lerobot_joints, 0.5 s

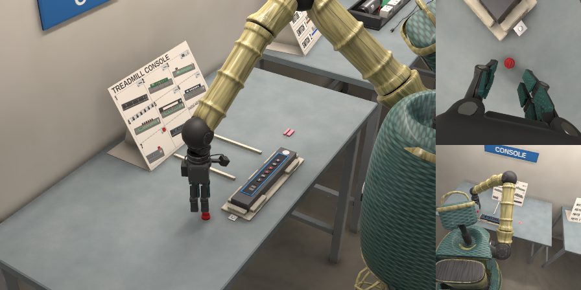R joints 133 4 44 106 -45 -49 48, 639 100 70, -1 0 -100, -31 95 0, 52. Torso joints 567. Base. Camera 136 1309 1171, 29 -77 -57, -94 -35 0
{"j1.pos": 133.4, "j2.pos": 3.7, "j3.pos": 43.7, "j4.pos": 106.5, "j5.pos": -45.2, "j6.pos": -48.6, "j7.pos": 47.8, "grip.pos": 47, "t1.pos": 567.3, "forward.pos": 0.0, "left.pos": 0.0, "turn_left.pos": 0.0}

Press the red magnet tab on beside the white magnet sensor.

{"j1.pos": 131.8, "j2.pos": 2.7, "j3.pos": 42.2, "j4.pos": 107.1, "j5.pos": -47.1, "j6.pos": -45.5, "j7.pos": 49.5, "grip.pos": 26, "t1.pos": 566.7, "forward.pos": 0.0, "left.pos": 0.0, "turn_left.pos": 0.0}
